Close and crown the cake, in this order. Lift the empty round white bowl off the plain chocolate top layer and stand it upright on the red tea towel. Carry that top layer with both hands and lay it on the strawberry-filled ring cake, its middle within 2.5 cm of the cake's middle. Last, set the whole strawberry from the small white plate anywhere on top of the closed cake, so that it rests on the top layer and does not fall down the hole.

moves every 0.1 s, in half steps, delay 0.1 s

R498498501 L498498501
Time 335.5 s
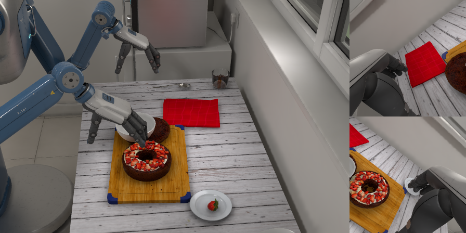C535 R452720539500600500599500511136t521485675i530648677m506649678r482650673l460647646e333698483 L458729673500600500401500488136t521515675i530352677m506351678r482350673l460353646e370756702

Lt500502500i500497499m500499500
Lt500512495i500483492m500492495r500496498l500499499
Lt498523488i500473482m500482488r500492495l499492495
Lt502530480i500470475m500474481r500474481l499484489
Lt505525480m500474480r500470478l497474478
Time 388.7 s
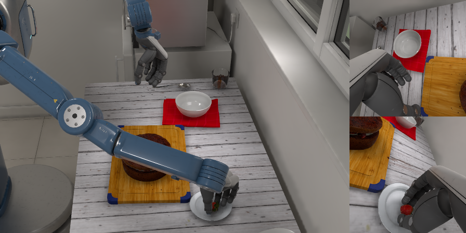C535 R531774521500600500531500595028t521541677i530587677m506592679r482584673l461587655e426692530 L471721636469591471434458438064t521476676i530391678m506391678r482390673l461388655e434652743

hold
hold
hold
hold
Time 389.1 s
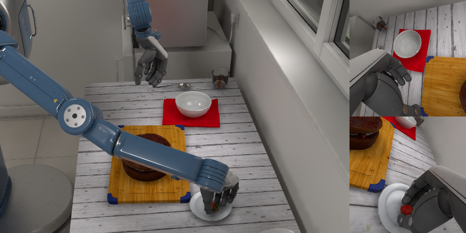C535 R531774521500600500531500595028t522540677i530587677m506592679r482584673l461587655e426692530 L471721636469591471434458438064t521476676i530391678m506391678r482390673l461388655e434652743

hold
hold
hold
hold
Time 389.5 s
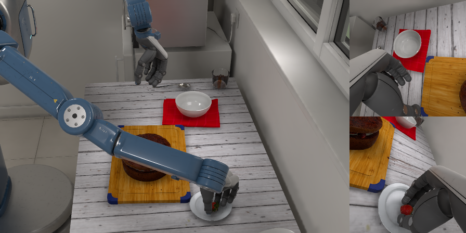C535 R531774521500600500531500595028t522540677i530587677m506592679r482584673l461587655e426692530 L471721635469591471434458438064t521476676i530391678m506391678r482390673l461388655e434652743

hold
hold
hold
hold
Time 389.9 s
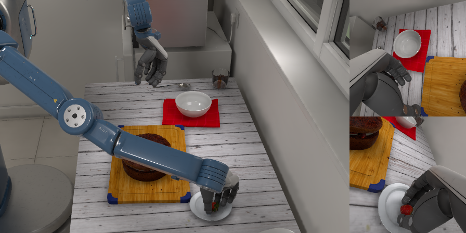C535 R531774521500600500531500595028t522540677i530587677m506592679r482584673l461587655e426692530 L471721635469591471434458438064t521476676i530391678m506391678r482390673l461388655e434652743

hold
hold
hold
hold
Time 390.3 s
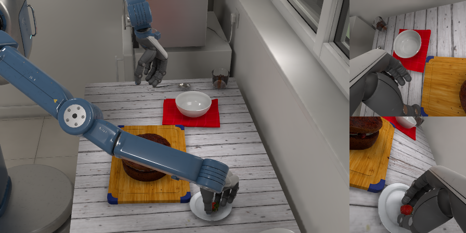C535 R531774521500600500531500595028t522540677i530587677m506592679r482584673l461587655e426692530 L471721636469591471434458438064t521476676i530391678m506391678r482390673l461388655e434652743

hold
hold
hold
hold
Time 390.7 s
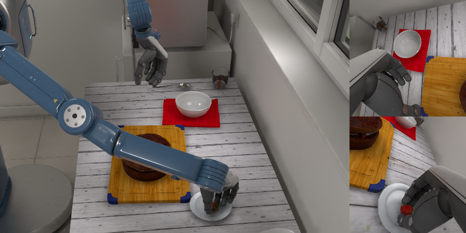C535 R531774521500600500531500595028t522540677i530587677m506592679r482584673l461587655e426692530 L471721636469591471434458438064t521476676i530391678m506391678r482390673l461388655e434652743

hold
hold
hold
hold
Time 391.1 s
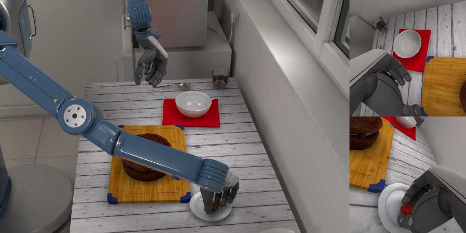C535 R531774521500600500531500595028t522540677i530587677m506592679r482584673l461587655e426692530 L471721635469591471434458438064t521476676i530391678m506391678r482390673l461388655e434652743

hold
hold
hold
hold
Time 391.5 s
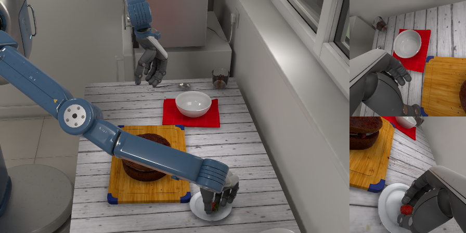C535 R531774521500600500531500595028t522540677i530587677m506592679r482584673l461587655e426692530 L471721635469591471434458438064t521476676i530391678m506391678r482390673l461388655e434652743

hold
hold
hold
hold
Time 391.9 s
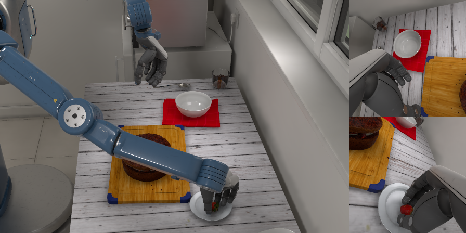C535 R531774521500600500531500595028t522540677i530587677m506592679r482584673l461587655e426692530 L471721636469591471434458438064t521476676i530391678m506391678r482390673l461388655e434652743

hold
hold
hold
hold
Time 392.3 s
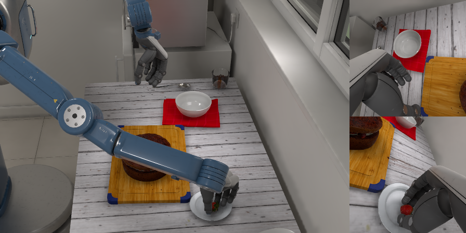C535 R531774521500600500531500595028t522540677i530587677m506592679r482584673l461587655e426692530 L471721636469591471434458438064t521476676i530391678m506391678r482390673l461388655e434652743

hold
hold
hold
hold
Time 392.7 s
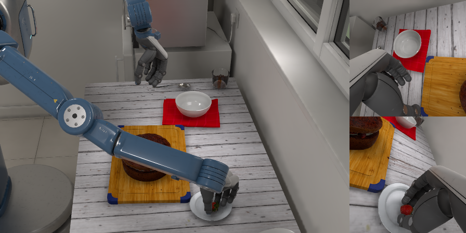C535 R531774521500600500531500595028t522540677i530587677m506592679r482584673l461587655e426692530 L471721636469591471434458438064t521476676i530391678m506391678r482390673l461388655e434652743

hold
hold
hold
hold
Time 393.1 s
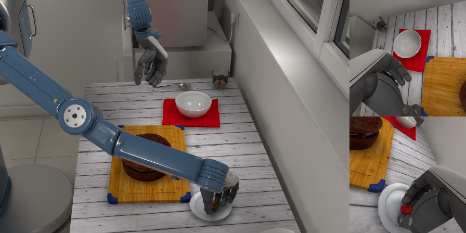C535 R531774521500600500531500595028t522540677i530587677m506592679r482584673l461587655e426692530 L471721636469591471434458438064t521476676i530391678m506391678r482390673l461388655e434652743

hold
hold
R490482506
R490468506
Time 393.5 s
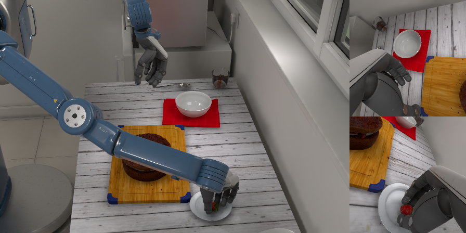C535 R531774521500600500531500595028t522540677i530587677m506592679r482584673l461587655e426692530 L471721636469591471434458438064t521476676i530391678m506391678r482390673l461388655e434652743

R491460504
R493460504
R495472503
hold
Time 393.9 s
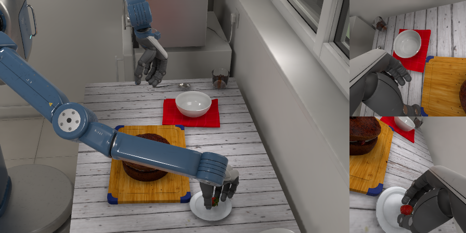C535 R531768521500600500531500595028t522540677i530587677m506592679r482584673l461587655e423694526 L471721635469591471434458438064t521476676i530391678m506391678r482390673l461388655e434652743

R495496505
hold
hold
hold
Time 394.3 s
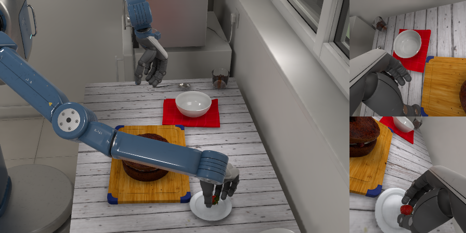C535 R531767521500600500531500595028t522540677i530587677m506592679r482584673l461587655e423693526 L471721636469591471434458438064t521476676i530391678m506391678r482390673l461388655e434652743

hold
R495496503
R498496501
hold
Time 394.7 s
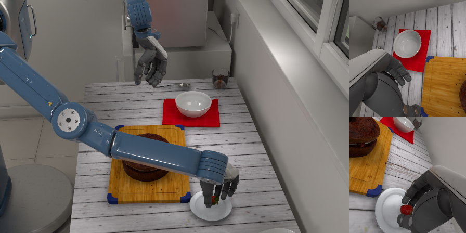C535 R531767521500600500531500595028t522540677i530587677m506592679r482584673l461587655e423693526 L471721635469591471434458438064t521476676i530391678m506391678r482390673l461388655e434652743

hold
hold
hold
hold
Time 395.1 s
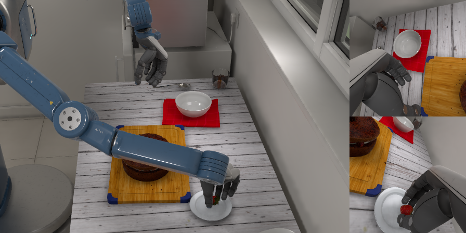C535 R531767521500600500531500595028t522540677i530587677m506592679r482584673l461587655e424692526 L471721636469591471434458438064t521476676i530391678m506391678r482390673l461388655e434652743

hold
hold
hold
R493492504
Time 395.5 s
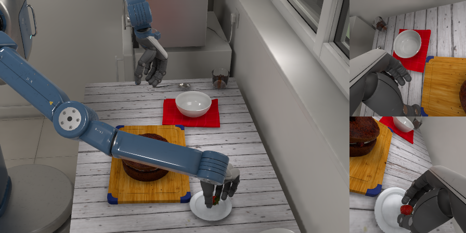C535 R531767521500600500531500595028t522540677i530587677m506592679r482584673l461587655e423692526 L471721635469591471434458438064t521476676i530391678m506391678r482390673l461388655e434652743

R490470508
R487444511
R480424513
R472416519
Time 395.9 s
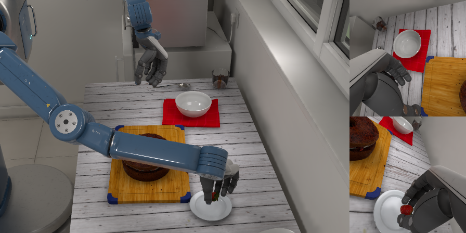C535 R530761522500600500531500595028t522540677i530587677m506592679r482584673l461587655e420694523 L471721635469591471434458438064t521476676i530391678m506391678r482390673l461388655e434652743

R460424533
R446440548
R432464563e444536469
R424482569
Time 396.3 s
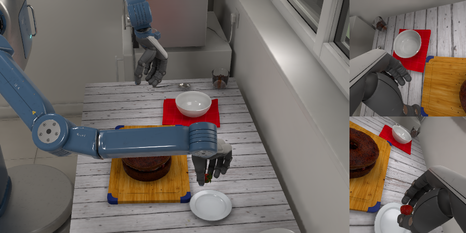C535 R523746528501600499531501595028t522540677i530587677m506592679r482584673l461587655e409697512 L471721636469591471434458438064t521476676i530391678m506391678r482390673l461388655e434652743

R421494572
R421496572
R418500574
R420498574
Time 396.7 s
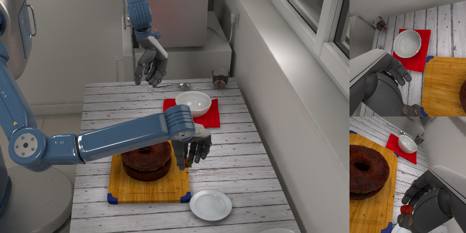C535 R506744543501600499531501595028t522540677i530587677m506592679r482584673l461587655e393704504 L471721635469591471434457438064t521476676i530391678m506391678r482390673l461388655e434652743

R420500574e456520486
R423502573501500502500
R432516563
R448528548
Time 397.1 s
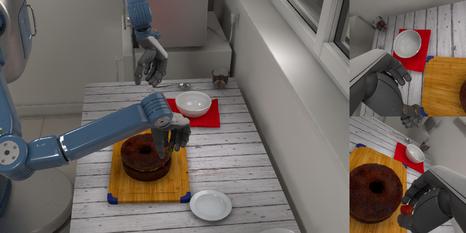C535 R489744559501600499531501595028t522540677i530587677m506592679r482584673l461587655e381706498 L471721636469591471434457438064t521476676i530391678m506391678r482390673l461388655e434653743

R468538529
R487536511
R497522503
hold
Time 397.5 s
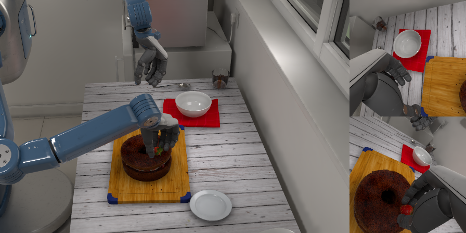C535 R482751565501600499531500595028t522540677i530587677m506592679r482584673l461587655e376709497 L471721635469591471434458438064t521476676i530391678m506391678r482390673l461388655e434653743

hold
hold
hold
Rt501505499
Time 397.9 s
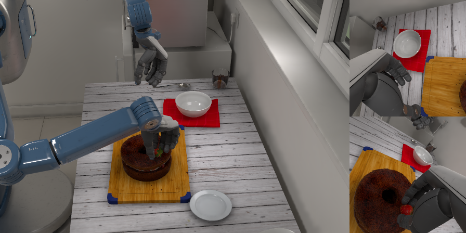C535 R482752565500600500531500595028t522540677i530587677m506592679r482584673l461587655e376709497 L471721635469591471434458438064t521476676i530391678m506391678r482390673l461388655e434652743

R500498500
hold
R498498501
hold
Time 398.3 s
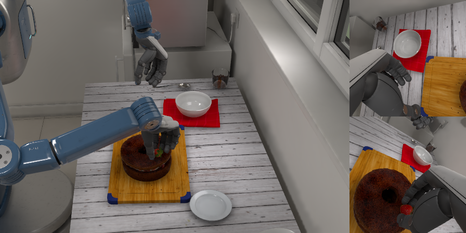C535 R482753565500600500531500595027t523541677i530587677m506592678r482584673l461587655e376709497 L471721635469591471434458438064t521476676i530391678m506391678r482390673l461388655e434652743

hold
hold
hold
R498500501
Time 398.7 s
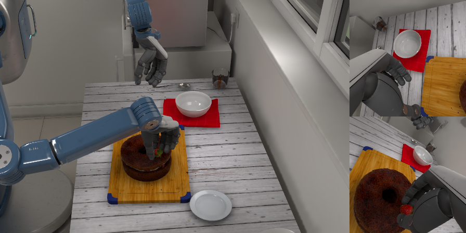C535 R482753565500600500531500595027t523541677i530587677m506592678r482584673l461587655e376709497 L471721636469591471434458438064t521476676i530391678m506391678r482390673l461388655e434652743

R498504501t499504499
R498506501
R498506501
R498506501
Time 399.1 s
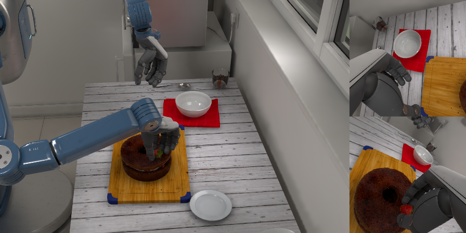C535 R482754565500600500531500595027t523541677i530587677m506591678r482584673l461587655e376710497 L471721636469591471434458438064t521476676i530391678m506391678r482390673l461388655e434652743

R498494501
hold
hold
hold
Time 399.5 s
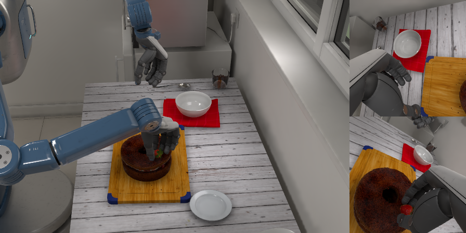C535 R482754565500600500531500595028t523540677i530587677m506591678r482584673l461587655e376709497 L471721636469591471434458438064t521476676i530391678m506391678r482390673l461388655e434652743

hold
hold
Rt499502499m500497499
Rt500501500m500499500
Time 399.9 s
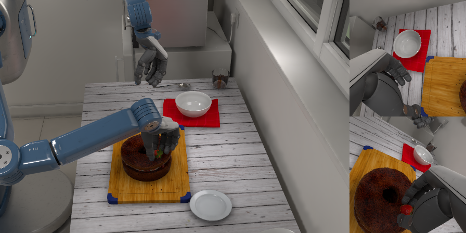C535 R482754565500600500531500595028t523540677i530587677m506591678r482584673l461587655e376709497 L471721635469591471434458438064t521476676i530391678m506391678r482390673l461388655e434652743

Rt500499500i500501500m500501500r500501500l500501500
hold
Rt500499500i500502500m500501500r500502500l500502500
Rt500499500i500502500m500501500r500502500l500502500
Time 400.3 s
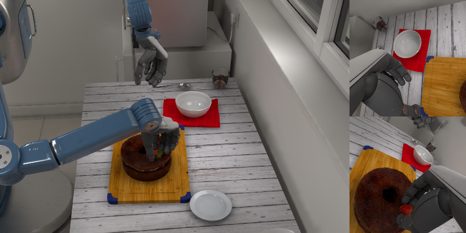C535 R482754565500600500531500595030t523539677i530588677m506593678r482585673l461588655e376709497 L471721635469591471434458438064t521476676i530391678m506391678r482390673l461388655e434652743

Rt500495500i500505500m500505500r500505500l500505500
Rt500493500i500510500m500509499r500511500l500511500
Rt499491500i500512501m500510500r500516500l501515500
Rt499490500i500513501m500510500r500517500l500516500
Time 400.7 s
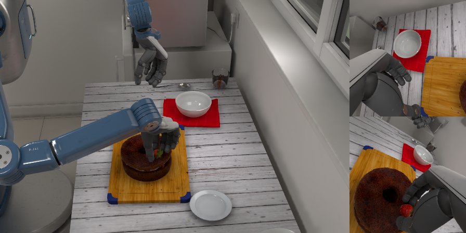C535 R482754565500600500531500595044t522533677i530596677m506600678r482594673l461597655e376709497 L471721635469591471434458438064t521476676i530391678m506391678r482390673l461388655e434652743

Rt499490500i500511500m500509500r500514500l500514500
Rt500494500
hold
hold
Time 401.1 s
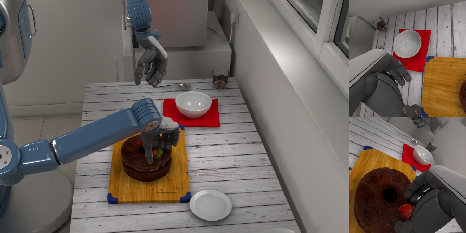C535 R482754565500600500531500595065t521523677i530609678m506610678r482611673l461614655e376709497 L471721636469591471434458438064t521476676i530391678m506391678r482390673l461388655e434652743

hold
hold
hold
hold
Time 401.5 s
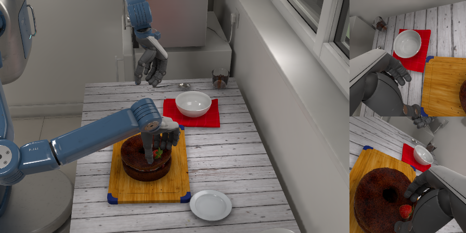C535 R482754565500600500531500595066t522523677i530609678m506611678r482611673l461614655e376709497 L471721636469591471434458438064t521476676i530391678m506391678r482390673l461388655e434652743

hold
hold
hold
hold
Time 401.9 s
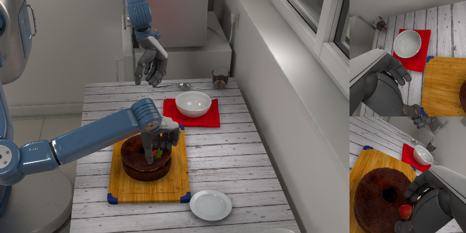C535 R482754565500600500531500595066t522523677i530609678m506611678r482611673l461614655e376709497 L471721636469591471434458438064t521476676i530391678m506391678r482390673l461388655e434652743

R498486501
R498466501
R498444499
R495432497
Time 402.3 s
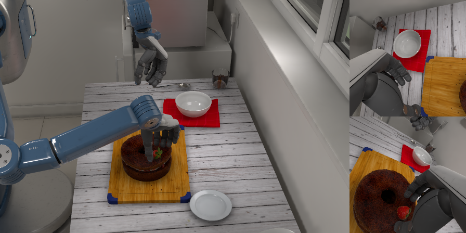C535 R482749565500600500531500595066t522523677i530609678m506611678r482611673l461614655e376708497 L471721635469591471434458438064t521476676i530391678m506391678r482390673l461388655e434652743

R488428482
R478430459
R470432440
R465436431e469458469
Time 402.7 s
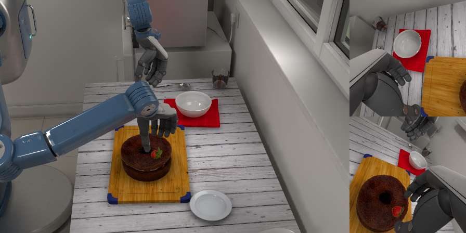C535 R479734559501600500531500595066t522523677i530610678m506611678r482611673l461614655e375701492 L471721636469591471434458438064t521476676i530391678m506391678r482390673l461388655e434652743

R464446433
R473460447
R482474468
R491488487
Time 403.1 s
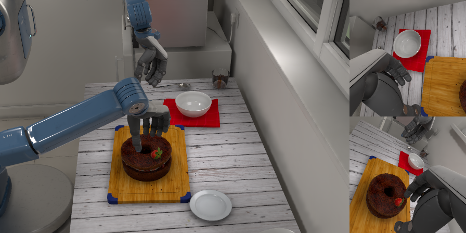C535 R474725546501600500531499595066t522523677i530610678m506611678r482611673l461614655e367691485 L471721635469591471434458438064t521476676i530391678m506391678r482390673l461388655e434652743

hold
hold
hold
hold
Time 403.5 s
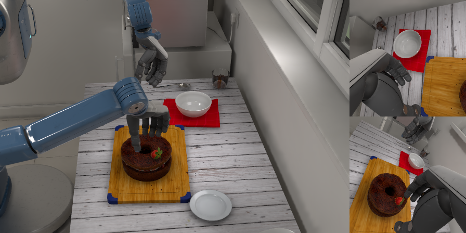C535 R473724545500600500531500595066t522523677i530610678m506611678r482611673l461614655e366690484 L471721636469591471434458438064t521476676i530391678m506391678r482390673l461388655e434653743

hold
R496498499
hold
R496498501
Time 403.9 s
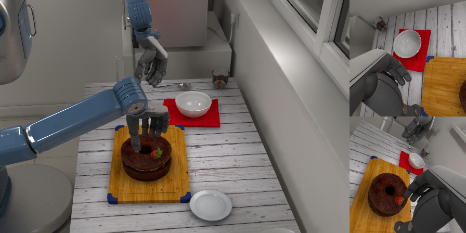C535 R473724544500600500531500595066t522523677i530610678m506611678r482611673l461614655e366690484 L471721635469591471434458438064t521476676i530391678m506391678r482390673l461388655e434652743

hold
hold
hold
hold
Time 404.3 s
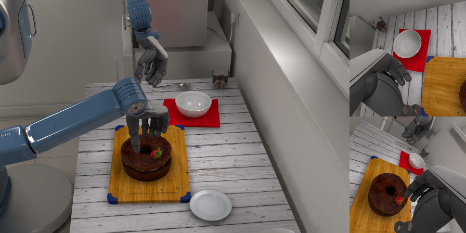C535 R473724544500600500531500595066t522523677i530610678m506611678r482611673l461614655e366689484 L471721635469591471434458438064t521476676i530391678m506391678r482390673l461388655e434652743

hold
hold
hold
hold
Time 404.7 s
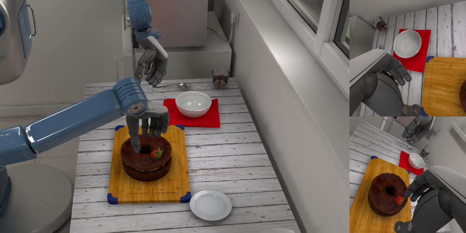C535 R473724544500600500531500595066t522523677i530610678m506611678r482611673l461614655e366689484 L471721636469591471434458438064t521476676i530391678m506391678r482390673l461388655e434652743

hold
hold
hold
hold
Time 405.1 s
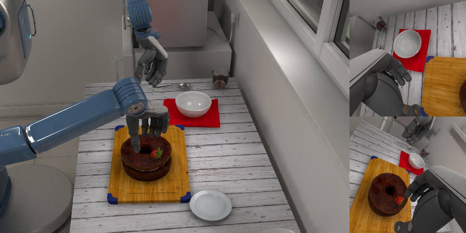C535 R473724544500600500531500595066t522523677i530610678m506611678r482611673l461614655e366689484 L471721636469591471434458438064t521476676i530391678m506391678r482390673l461388655e434652743

hold
hold
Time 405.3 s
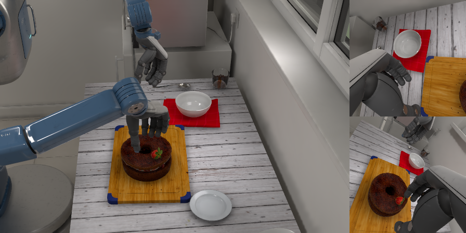C535 R473724544500600500531500595066t522523677i530610678m506611678r482611673l461614655e366689484 L471721636469591471434458438064t521476676i530391678m506391678r482390673l461388655e434652743

hold
hold
hold
hold
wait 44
done
